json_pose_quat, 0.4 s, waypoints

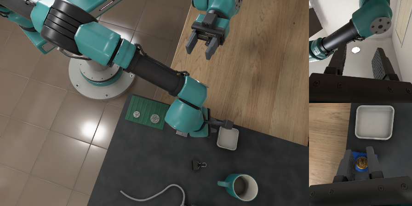R 865 61 54, 41 46 -79, 74 -68 -1, 24. L 682 130 260, 34 -94 -3, 90 32 31, 50. Camera 841 -171 833, -21 17 -96, 65 76 -1
{"right": {"position": [0.865, 0.061, 0.054], "rotation": [0.133, -0.867, -0.379, -0.297], "gripper": 0.024}, "left": {"position": [0.682, 0.130, 0.260], "rotation": [0.626, 0.498, 0.517, -0.305], "gripper": 0.050}}

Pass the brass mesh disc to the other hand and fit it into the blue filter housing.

{"right": {"position": [0.865, 0.061, 0.050], "rotation": [0.133, -0.866, -0.378, -0.298], "gripper": 0.022}}
